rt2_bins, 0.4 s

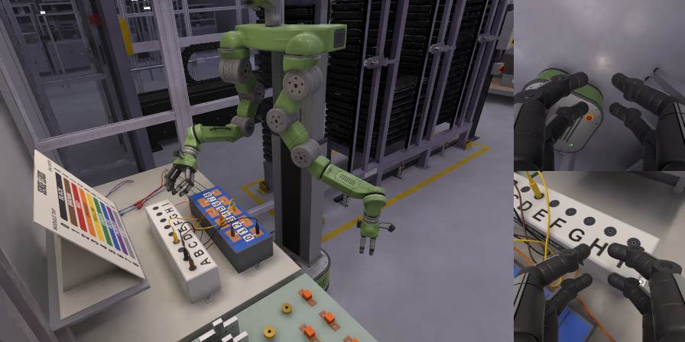R 539 -38 971, 72 36 -59, 44 -90 -1, 17, tips 18 -16 147, 18 17 147, -18 17 147, -18 -16 147. L 3 490 669, 0 1 -100, 89 47 0, 24, tips 18 20 146, 18 -20 147, -18 -20 147, -18 20 147. Base. Camera 926 927 1586, -56 -67 -49, -75 66 -6

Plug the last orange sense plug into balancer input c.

0 116 53 112 139 103 51 221 128 128 128 128 128 128 128 128 128 128 128 128 128 128 128 128 128 128 208 128 128 128 128 128 128 128 128 128 128 128 128 128 128 128
